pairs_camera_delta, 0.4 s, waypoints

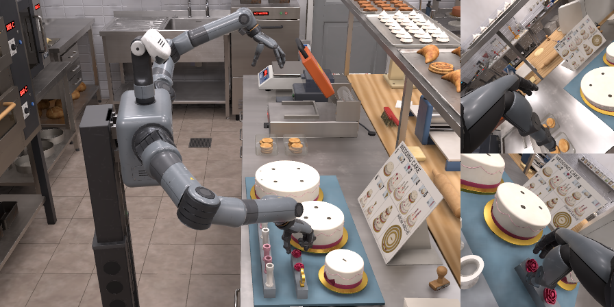R 219 309 1728, 1 89 45, 91 -20 38, 42, tips 17 17 124, 26 76 125, 6 76 125, -13 40 67. L 159 -378 2221, 1 90 44, -99 -6 14, 96, tips 17 13 122, 29 -106 123, 6 -107 125, -18 -107 121. Base. Camera 1138, -2 -89 -45

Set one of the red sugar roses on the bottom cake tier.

R: position x=+0 y=+16 z=+8 grip=-12 thumb thumb_x=+0 thumb_y=+5 thumb_z=+0 index index_x=+0 index_y=-7 index_z=+0 middle middle_x=+0 middle_y=-7 middle_z=+0 ring ring_x=+0 ring_y=+0 ring_z=+0 | L: position x=+0 y=+1 z=-1 | base forward=+0 left=+0 turn_left=-0.1
